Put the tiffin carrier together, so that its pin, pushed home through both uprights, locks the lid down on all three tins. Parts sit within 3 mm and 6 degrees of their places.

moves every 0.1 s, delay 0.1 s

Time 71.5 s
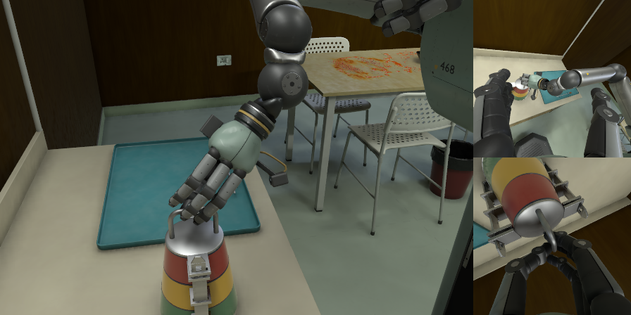C528 R478588380439568459515459410006t500491645i523498644m500515648r477497644e511516480 L541505373419543541526464589126t500576645i523426647m500426647r477426647e626512287

Ri500502500m500501500r500502500
Rt500495499i500507500m500505499r500506500
Rt500491500i500515501m500507499r500515502
Rt500489500i500516501m500509499r500519502
Rt500488500i500517502m500510500r500517502
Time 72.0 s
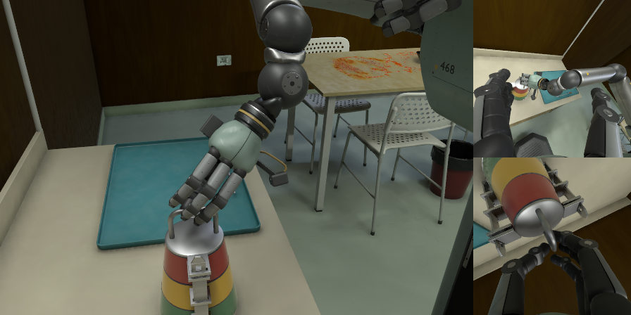C528 R478588380439568459515459410016t500486645i523507645m500520647r477506645e511516480 L541505373419543541526464589126t500576645i523426647m500426647r477426647e626512287

Rt500490500i500514501m500509500r500514501
Rm500505500r500509501
Ri500505501m500501500
Rm500499500
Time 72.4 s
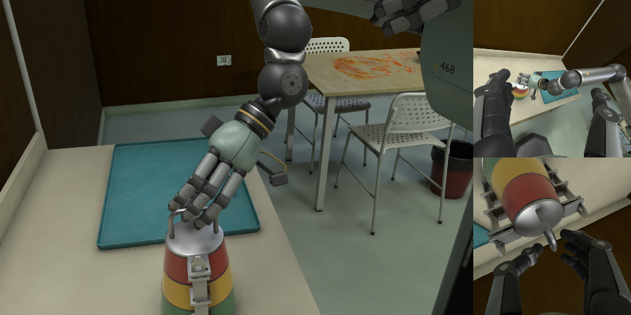C528 R478588381439568459515459410035t500475645i523522646m500528647r477522646e511516480 L541505373419543541526464589126t500576645i523426647m500426647r477426647e626512287

R502499502m500497500
R503497503m500497500r500501500
R505493505m500497500
R509490507500499501500
R512487509
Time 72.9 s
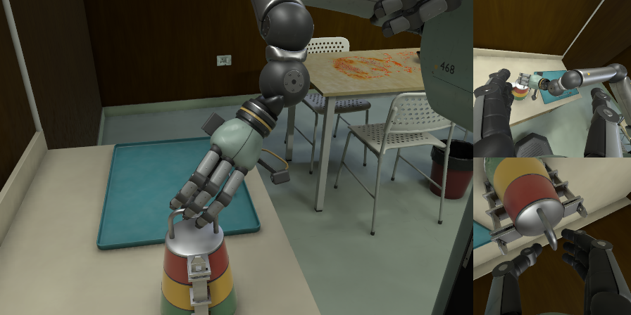C528 R479587381439568459515459410033t500474645i523524647m500525647r477524646e511515481 L540505373419543541526464589126t500576645i523426647m500426647r477426647e626512287

R515483512m500499500
R516482513
R515483511
R512487509
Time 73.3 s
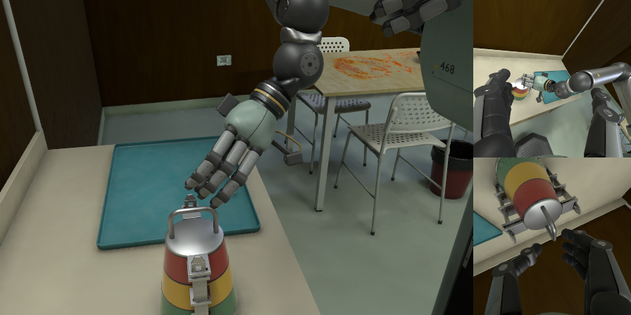C528 R485580385439568458517459410032t500474645i523524647m500524647r477524646e511511484 L541505373419542541526464589126t500576645i523426647m500426647r477426647e626512287

R508491507
R505494505
Re501496500
hold
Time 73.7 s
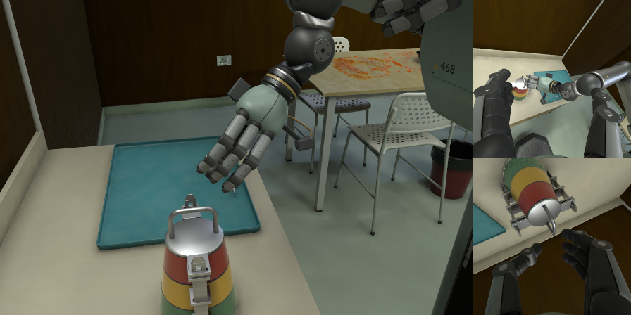C528 R488576388439568458516459410032t500474645i523524647m500524647r477524646e512508485 L541505373419542541526464589126t500576645i523426647m500426647r477426647e626512287

hold
hold
Rt500498501i500504501m500502501r500504501
Rt500486505i500524503m500514504r500517503
Rt500472505i500545501m500532504r500548500
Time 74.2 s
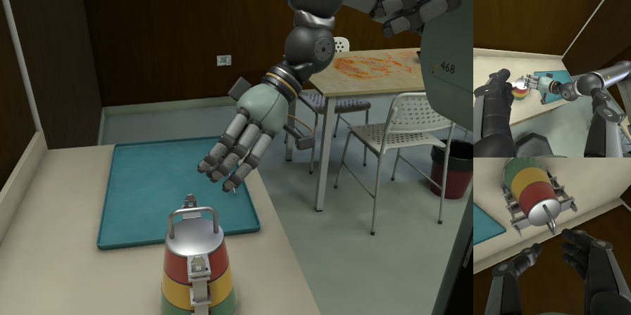C528 R488576388439568458516459410032t500474645i523524647m500524647r477524647e512507485 L541505373419543541526464589126t500576645i523426647m500426647r477426647e626512287

Rt500458501i500565487m500541500r500562491
Rt500463497i500551484m500537496r500555484
Ri500529486r500535482
Rt500485496i500513491r500517488
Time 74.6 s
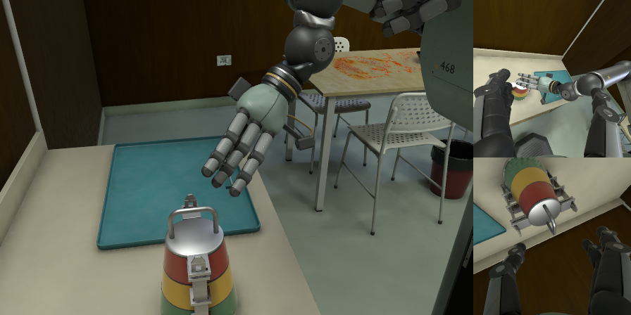C528 R488576388439568458516459410107t500439649i523585642m500564650r477584643e512507485 L541505373419543541526464589126t500576645i523426647m500426647r477426647e626512287

Rt500491497i500511492r500509492
Rt500495498r500504496
R501500503499501500500t500502499m500497500r500503497
R501501507499502498500t500507500m500493500
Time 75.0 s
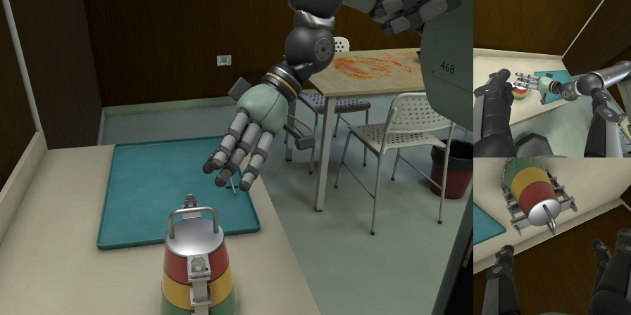C528 R488576388439568458516459410126t500425645i523601631m500574647r477599632e512507485 L541505373419543541526464589126t500576645i523426647m500426647r477426647e626512287

R500504514498503496500t500510500m500490500
R499506521497504493500t500510499m500490499
R499509528496506491500t500509499m500490499
R499511533495507489500t500508500m500490500
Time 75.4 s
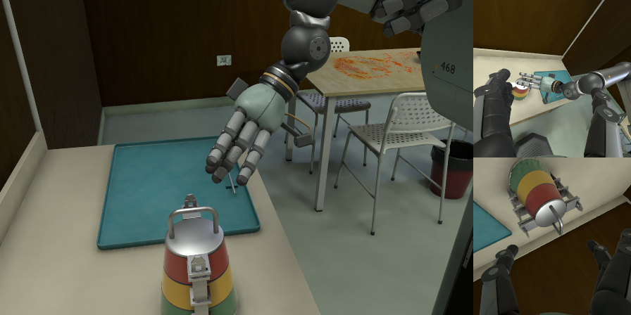C528 R488578393442570459510456411111t500434645i523602629m500563647r477599633e512509491 L541505373419542541526464589126t500576645i523426647m500426647r477426647e626512287

R498512536495507488500t500506500m500489500e505511540
R498512537495507488500t500506500m500489500e508510541
R499512536495508488500t500507500m500488500
R499513536495508488500t500507499m500488500
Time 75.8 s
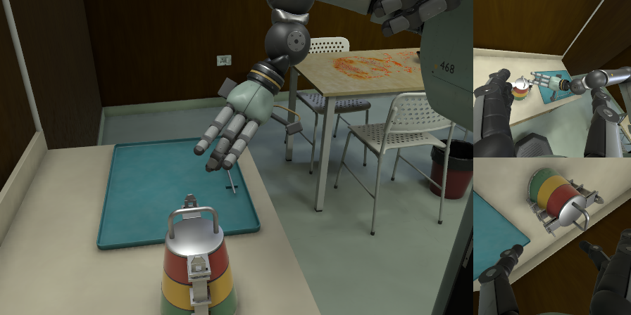C528 R487583407450576459493449414091t500442645i523602629m500551647r477599632e514514507 L540505373419543541526464589126t500576645i523426647m500426647r477426647e626512287

R498512536495508488500t500508499m500488500
R498513537495508488500t500508500m500488500
R499512535495507488500t500509500m500488500
R499513536495507488500t500509500m500488500
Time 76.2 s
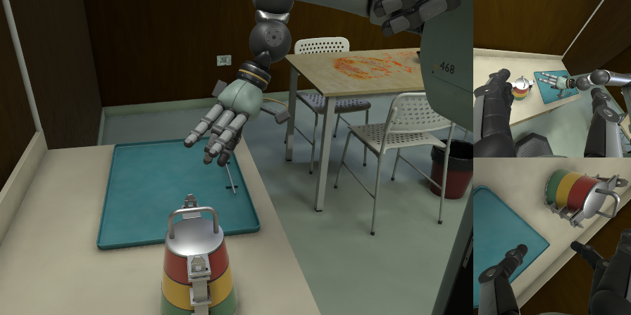C528 R487589423459581459473446420069t500450645i523602629m500537647r477599632e519520524 L540505373419543541526464589126t500576645i523426647m500426647r477426647e626512287

R498512535495508488500t500509500m500488500e520509531
R498513535496508488500t500509500m500495500e520507528
R498512534495507488500t500510500m500495500e521508526
R499513535495508488500t500511500m500497500
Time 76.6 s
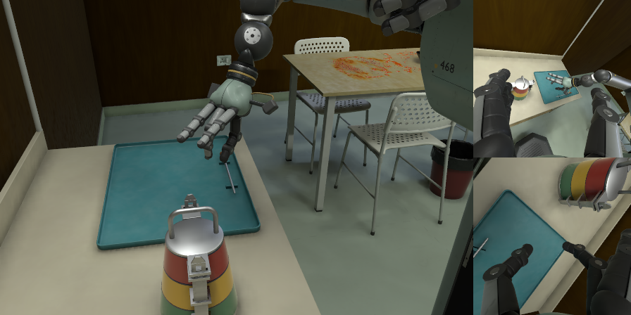C528 R486595438469585457455447429047t500460645i523602629m500524647r477599632e528525539 L541505373419543541526464589126t500576645i523426647m500426647r477426647e627512287

R499513536495508488500t500512500
R499513535495507488500t500512500
R498513535495507488500t500505499i500499501m500490498r500503497
R498513535495508488500t500501500i500500499m500499500r500504497
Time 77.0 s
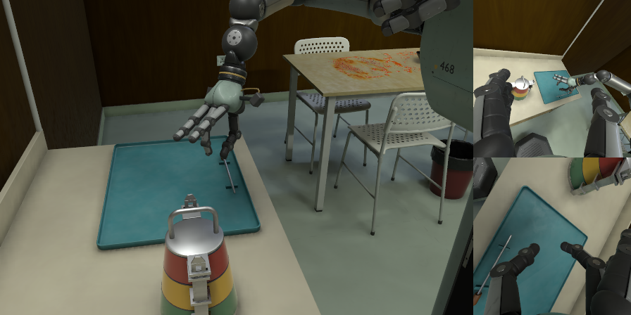C528 R485601453479586453438451439032t500472645i523602629m500521647r477599632e538529549 L540505373419543541526464589126t500576645i523426647m500426647r477426647e626512287

R499513534495508488500t500502500i500500499m500501500
R499513534495508488500t500503500i500501499
R499512535495508488500
R499513535496507488500
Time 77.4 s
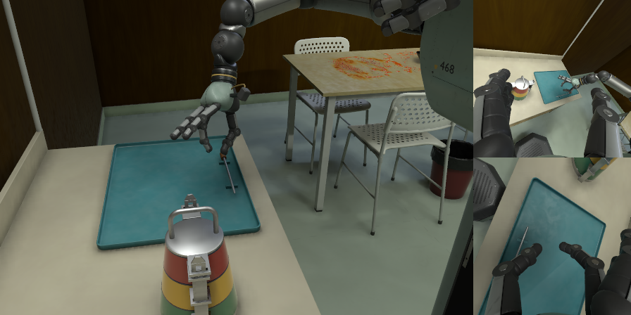C528 R484607469489585448423460451027t500475645i523602629m500520646r477602630e545532556 L540505373419543541526464589126t500576645i523426647m500426647r477426647e626512287

R498513534496507488500
R498513533495508488500t500501500
R499513534495508488500e502500502
R499513535495508487500
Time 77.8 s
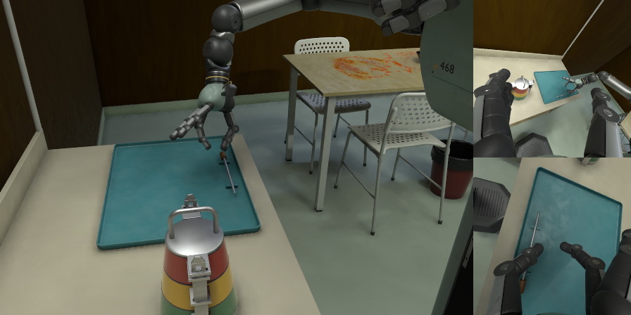C528 R483613484498582443412471462026t500477645i523603629m500521646r477603629e549533558 L540505373419543541526464589126t500576645i523426647m500426647r477426647e626512287

R498512534495508488500
R499514534495508488500
R499513531495507489500
R500514526496506490500
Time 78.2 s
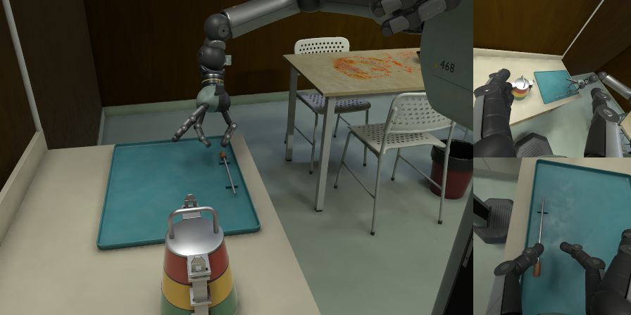C528 R483619499505577436404486475026t500477645i523603629m500521646r477603629e548534558 L540505374419543541526464589126t500576645i523426647m500426647r477426647e627512287

R500514518497505493500
R500513511498503495500
R501509504499501497500
R502506500
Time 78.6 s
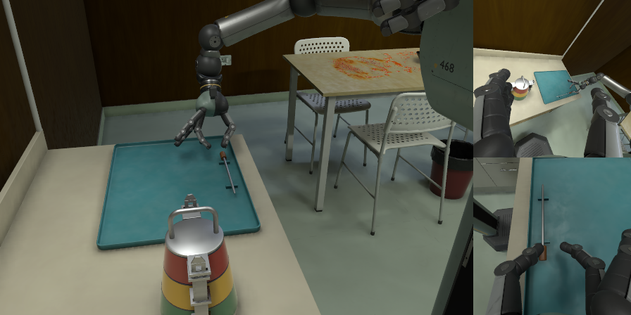C528 R482625508509573432402496483026t500477645i523603629m500521646r477603629e545537555 L540505374419543541526464589126t500576645i523426647m500426647r477426647e627512287

R501503499
R501501499
hold
hold
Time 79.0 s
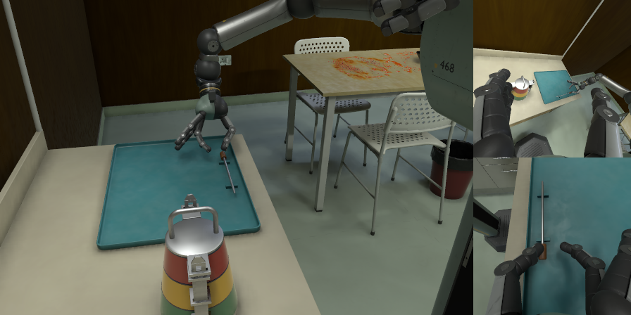C528 R482627509510572432402497483026t500477645i523603629m500521646r477603629e544538554 L540505374419543541526464589126t500576645i523426647m500426647r477426647e627512287

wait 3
R501499498
R501499497
hold
hold
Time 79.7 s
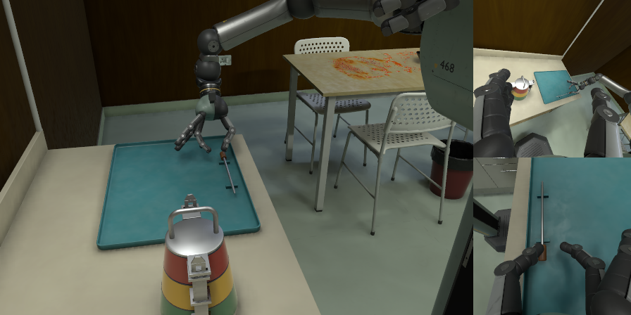C528 R482627508510573432402497483026t500477645i523603629m500521646r477603629e544538554 L540505374419543541526464589126t500576645i523426647m500426647r477426647e627512287

hold
R502500501
R503501501
R503504501501500501500
R502506501
R501507500
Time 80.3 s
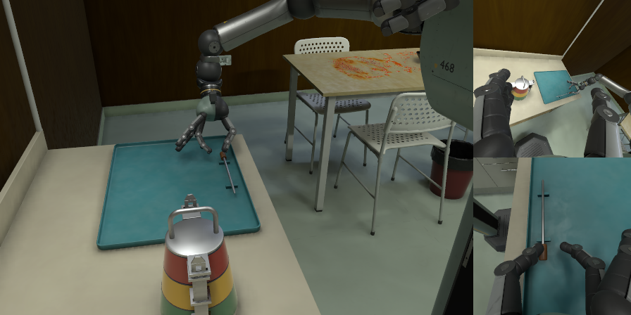C528 R483628508509573432402497483026t500477645i523603629m500521646r477603629e544538554 L540505374419543541526464589126t500576645i523426647m500426647r477426647e627512287

R501508500
R501507499
R501506500
hold
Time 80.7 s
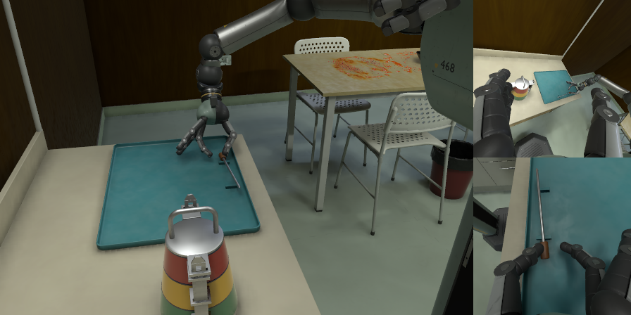C528 R483631509509573432402496483025t500478644i523603629m500521646r477603629e543539554 L541505374419543541526464589126t500576645i523426647m500426647r477426647e627512287

Rt500500501
hold
hold
hold
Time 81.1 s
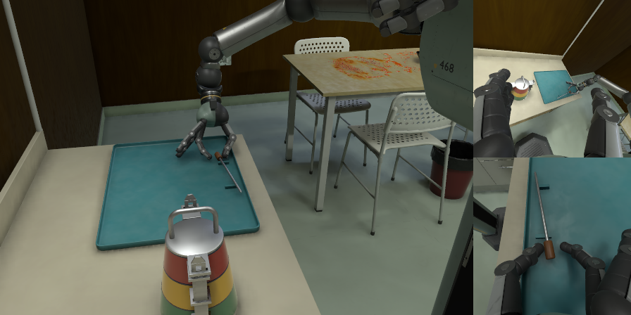C528 R483633509509573433402497483026t500477645i523603629m500521646r477603629e543540553 L540505374419543541526464589126t500576645i523426647m500426647r477426647e626512287

hold
hold
hold
hold
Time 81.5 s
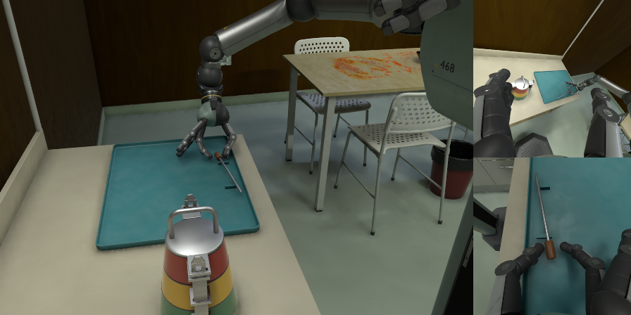C528 R483632509509573433402496483025t500477645i523603629m500521646r477603629e543539553 L541505374419543541526464589126t500576645i523426647m500426647r477426647e627512287

hold
R502498499
hold
R501496500
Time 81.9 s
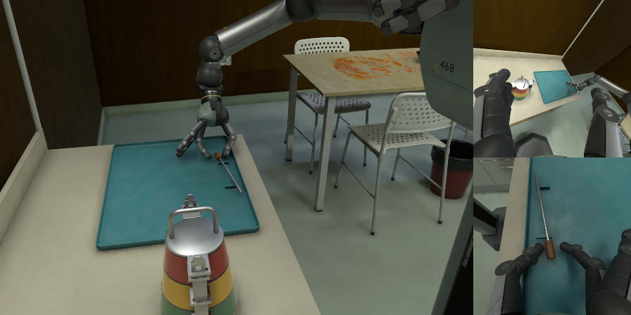C528 R483632509509573433402496483025t500477645i523603629m500521646r477603629e543539554 L540505374419543541526464589126t500576645i523426647m500426647r477426647e627512287

R501493500
R501489500500498500500
R501485500500497500500
R501485500500495500500
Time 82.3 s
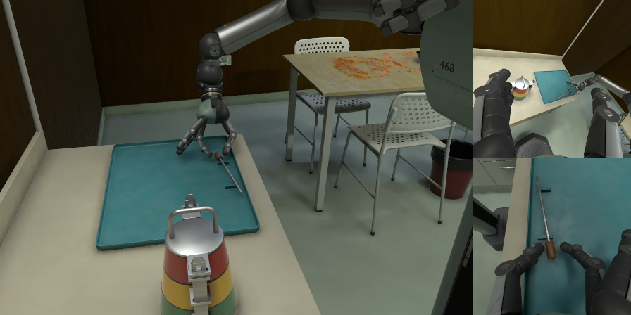C528 R483630509510573433402496482025t500477645i523603629m500521646r477603629e544538554 L540505374419543541526464589126t500576645i523426647m500426647r477426647e627512287

R502489501500493500500
R502495500500492500500
R501500500500493500500e485496488
R501503500500495500500
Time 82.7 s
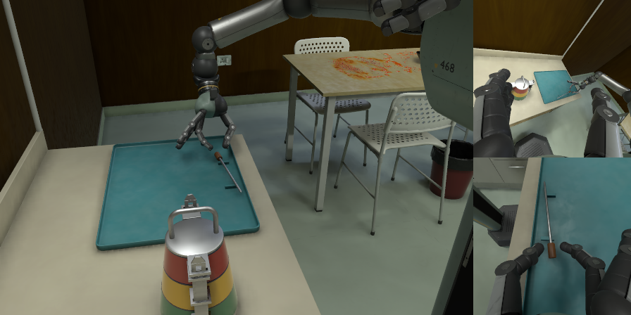C528 R483626509516573434404496473025t500477645i523603629m500521646r477603629e540537551 L540505374419543541526464589126t500576645i523426647m500426647r477426647e627512287

hold
R502501500
hold
hold
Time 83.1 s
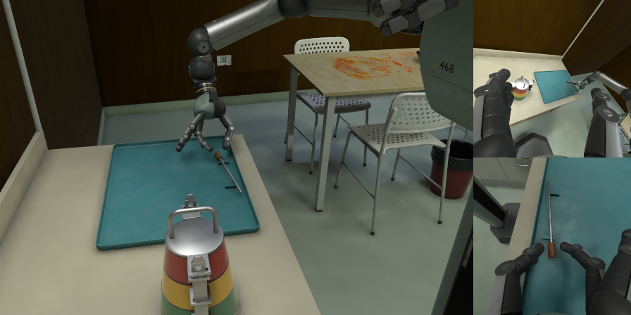C528 R483627509519573434405496469025t500477645i523603629m500521646r477603629e537536549 L540505374419543541526464589126t500576645i523426647m500426647r477426647e626512287

hold
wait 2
R502501500500499500500
R502503500
R502506500
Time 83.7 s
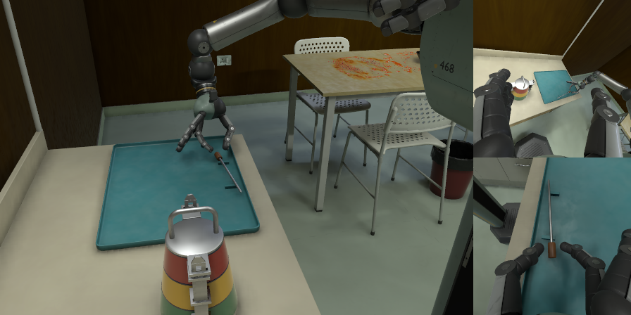C528 R483627509519573434405496468025t500477645i523603629m500521646r477603629e537536549 L540505374419543541526464589126t500576645i523426647m500426647r477426647e626512287

R502508500500499499500
R502509500
R502510500
R502510500
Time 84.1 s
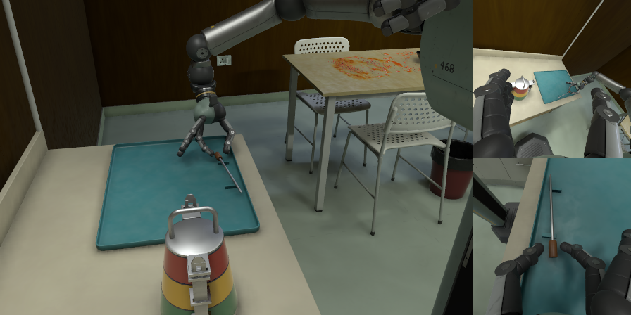C528 R484631509521573435406497467025t500477645i523603629m500521646r477603629e535538547 L540505374419543541526464589126t500576645i523426647m500426647r477426647e626512287

R501509499
R501507499
R501508499
hold
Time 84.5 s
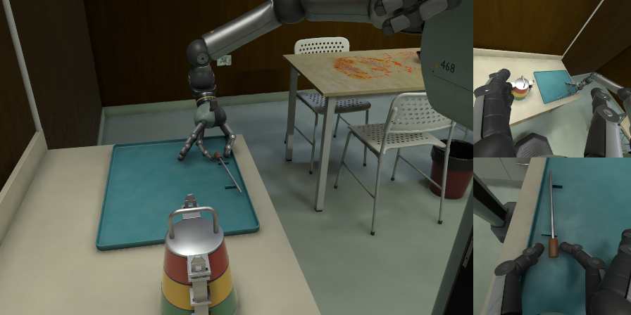C528 R484633510521573434406497467025t500478645i523603629m500521646r477603629e534539545 L541505374419542541526464589126t500576645i523426647m500426647r477426647e626512287

hold
R501508500
hold
R501507500
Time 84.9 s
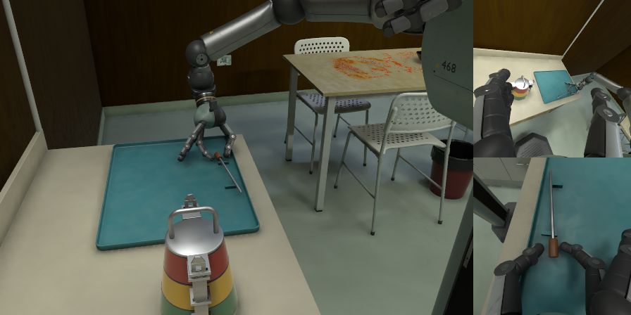C528 R484633509522573435406498467025t500478644i523603629m500521646r477603629e533540544 L541505373419543541526464589126t500576645i523426647m500426647r477426647e626512287

R500506500t500499501
R499504499
R499502499
R499500499
R500500499500501502500
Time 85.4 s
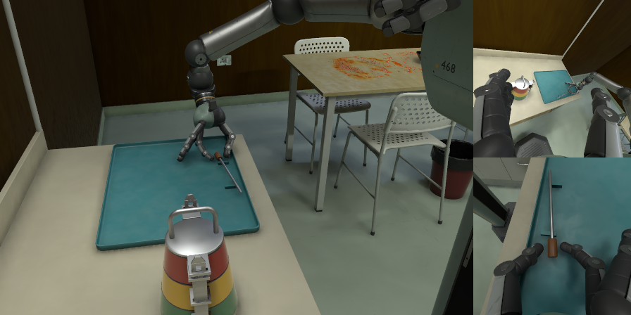C528 R483633509522573435406498467027t500476645i523603629m500521646r477603629e533540544 L541505373419543541526464589126t500576645i523426647m500426647r477426647e626512287

Rt500502500
hold
Rt500502500
Rt500503500m500499500
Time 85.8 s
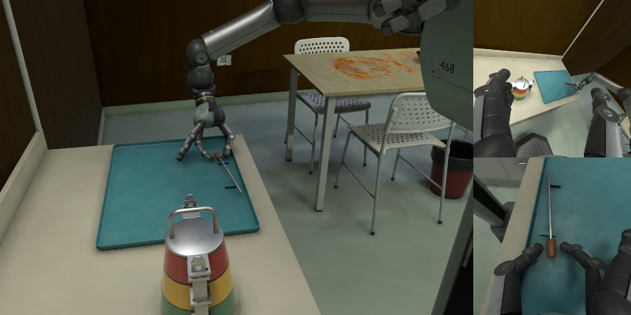C528 R483633509520573435405497467027t500476645i523603629m500521646r477603629e534539545 L541505374419543541526464589126t500576645i523426647m500426647r477426647e626512287

Rt500506499m500496500
hold
Rt500506499m500496500
Rt500505500m500496500
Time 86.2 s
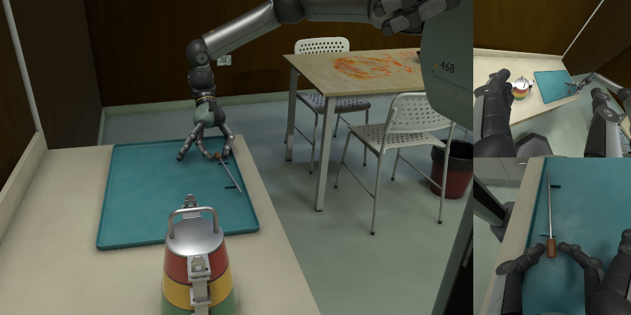C528 R483633509520573435405497468020t500480645i523603629m500517646r477603629e534539546 L540505373419543541526464589126t500576645i523426647m500426647r477426647e626512287

R501500500t500505500m500496500
Rm500496500
Rt500505500m500495500
Rt500505498i500499501m500493497r500499501
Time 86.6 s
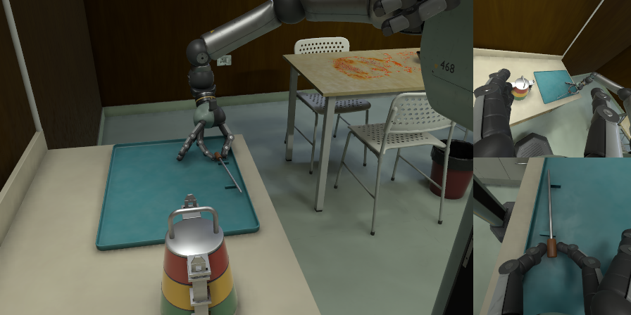C528 R483633509520573435405497468014t500483645i523603629m500514647r477603629e535539546 L541505374419543541526464589126t500576645i523426647m500426647r477426647e626512287

Rt500514494i500495504m500480490r500496503
Rt500522489i500494505m500468481r500494505
Rt500524487i500494505m500466479r500494505
Rt500524488i500494505r500494505
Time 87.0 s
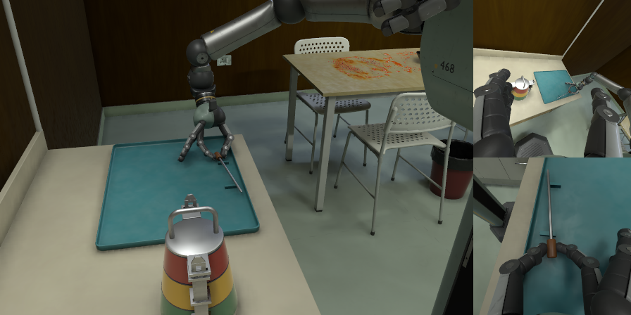C528 R483633509520573435405497468009t500485644i523598632m500512646r477598633e535539546 L540505373419543541526464589126t500576645i523426647m500426647r477426647e626512287

Ri500494505r500494505
Rt500521490i500493505m500469482r500494505
R502498499t500523489i500493504m500466480r500494505
R502496499i500493504r500493505
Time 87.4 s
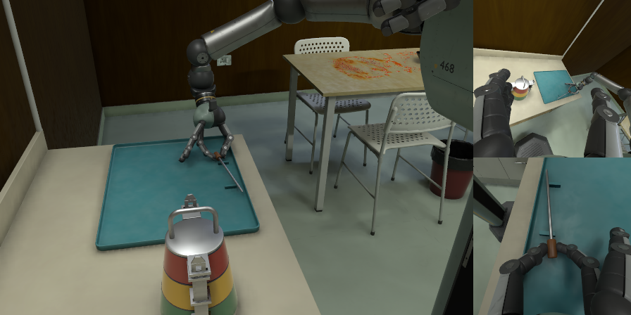C528 R483633509520573435405496468009t500485644i523591638m500512646r477596635e535539546 L540505374419543541526464589126t500576645i523426647m500426647r477426647e626512287

R501492499i500493504
R501487498i500493504
R500481494t500520490i500493504m500469482r500499500
R498476489t500514494i500494503m500477489
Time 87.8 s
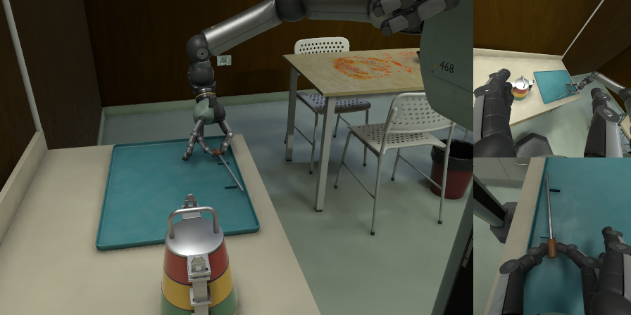C528 R483630509520573435405497468009t500486644i523583643m500512646r477587641e536538547 L540505374419543541526464589126t500576645i523426647m500426647r477426647e626512287

R496473480500502499500t500510496i500495502m500484493r500501499
R493473471499503500500i500497501r500503498
R491474464499503500500
R489475459499503500500r500505497
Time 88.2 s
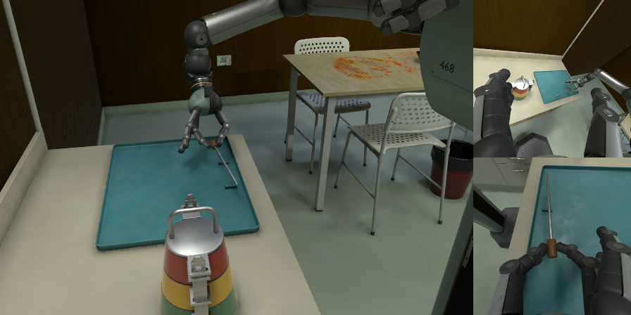C528 R480619499518572433404497471010t500485644i523577645m500513646r477583643e537535549 L540505374419543541526464589126t500576645i523426647m500426647r477426647e626512287

R488476456499504500500e493495495
R489476456499504500500
R489475457498504500500
R489476457498504500500
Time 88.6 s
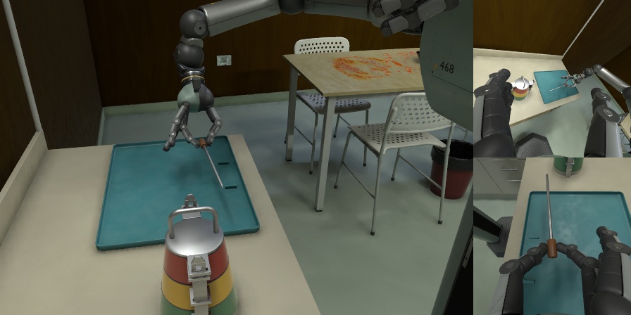C528 R475609480515571432403497476010t500485644i523577645m500513646r477587641e535533547 L540505373419543541526464589126t500576645i523426647m500426647r477426647e626512287

R489477458499504500500
R490478459499503501500
R492481464499503501500
R496486470499502500500
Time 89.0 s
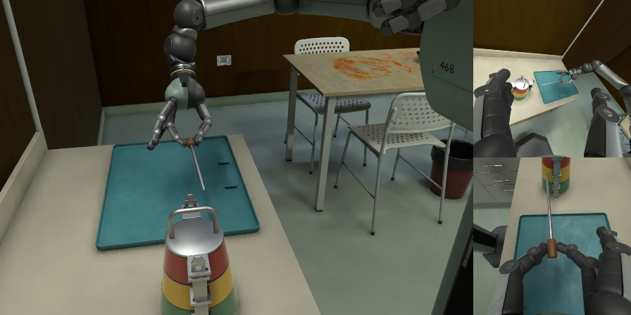C528 R469599461511570430402497481010t500485644i523577645m500513646r477587641e531533542 L540505373419543541526464589126t500576645i523426647m500426647r477426647e626512287

R499492480499502500500
R501496487
R501498494
hold
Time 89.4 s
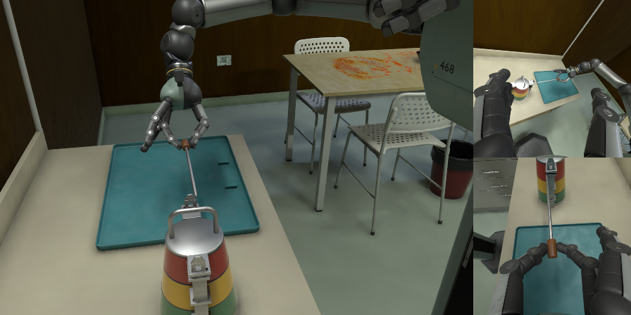C528 R468597453510570429401497483010t500485644i523577645m500513646r477587641e528533539 L540505373419543541526464589126t500576645i523426647m500426647r477426647e626512287

hold
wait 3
R501500501
hold
hold
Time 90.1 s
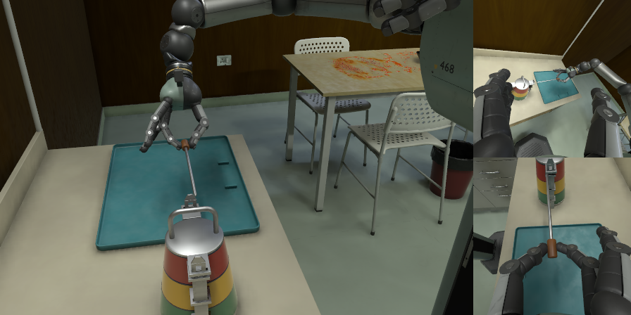C528 R468597453510570429401497483010t500485644i523577645m500513646r477587641e528533539 L540505373419543541526464589126t500576645i523426647m500426647r477426647e626512287

hold
R501499498e499497497
R501500496500501500500
R501500494499502500500
R500500493499502500500
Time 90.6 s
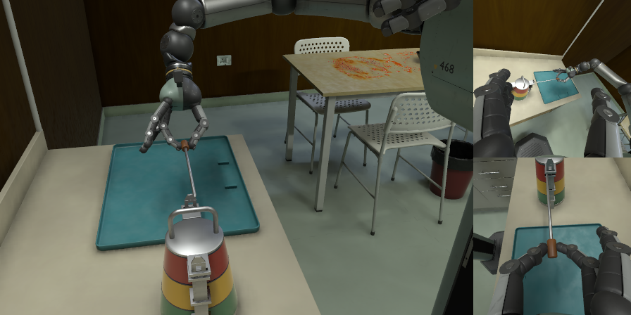C528 R468597452510570429401497484010t500485644i523577645m500513646r477587641e528533539 L540505373419543541526464589126t500576645i523426647m500426647r477426647e626512287

R500500495
R501500497
hold
hold
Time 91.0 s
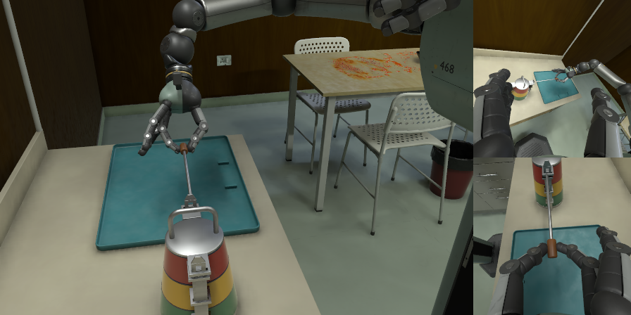C528 R468597450508569428401497486010t500485644i523577645m500513646r477587641e528534538 L540505373419543541526464589126t500576645i523426647m500426647r477426647e626512287

R501499500
hold
R501499500499501500500
R501499498
R502499496
R503499492
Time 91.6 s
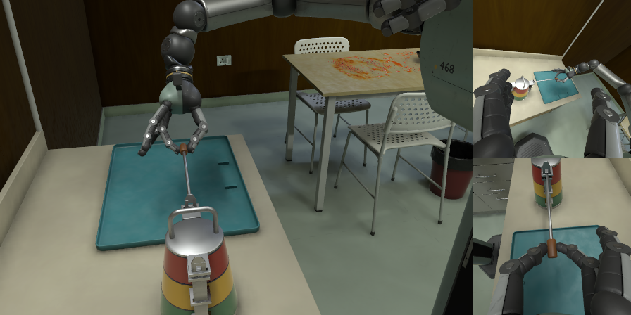C528 R468597450508569428401497486010t500485644i523577645m500513646r477587641e528534539 L540505373419543541526464589126t500576645i523426647m500426647r477426647e626512287

R503499490500501500500
R503499489
R503499490
R503499493
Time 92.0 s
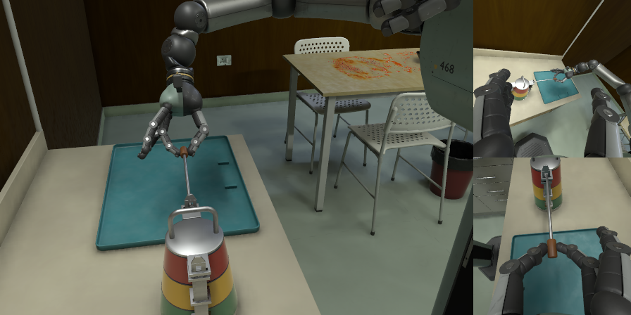C528 R468597446507569428401497487010t500485644i523577645m500513646r477587641e527535538 L540505373419543541526464589126t500576645i523426647m500426647r477426647e626512287

R502499496
hold
hold
hold
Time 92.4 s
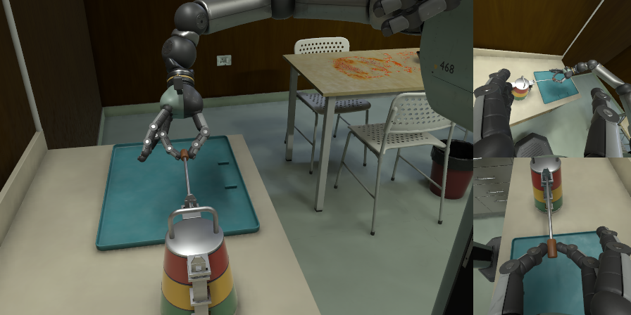C528 R469597444507569428401497487010t500485644i523577645m500513646r477587641e526535537 L540505373419543541526464589126t500576645i523426647m500426647r477426647e626512287

R502499497
R503499492
R505498482500499501500
R506498473
R507499466e488499484
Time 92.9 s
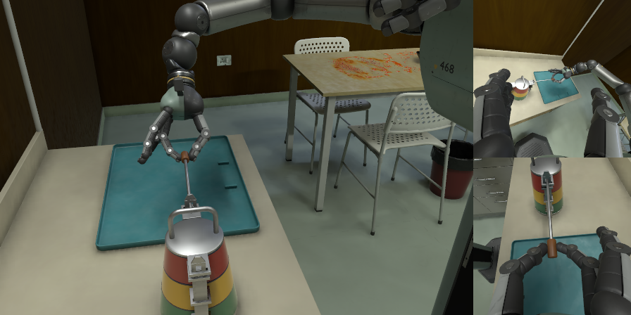C528 R469597440507569428401497487010t500485644i523577645m500513646r477587641e525535535 L540505374419543541526464589126t500576645i523426647m500426647r477426647e626512287

R508500464e487500482
R508498464
R508499465
R507499472
